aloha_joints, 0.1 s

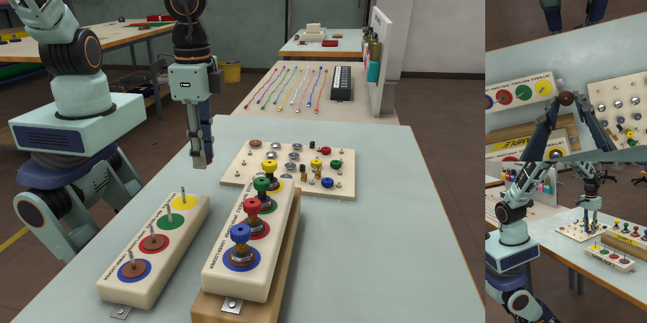R joints 80 38 74 119 -43 57 15, 406 -140 977, 0 1 -100, -4 100 1, 35. Torso joints 368. Base. Camera 661 -720 1277, -26 85 -46, 96 27 -3
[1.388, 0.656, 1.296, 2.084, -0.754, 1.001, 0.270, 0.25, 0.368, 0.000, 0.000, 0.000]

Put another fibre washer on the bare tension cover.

[1.482, 0.683, 1.286, 2.038, -0.779, 1.033, 0.168, 0.22, 0.369, 0.000, 0.000, 0.000]
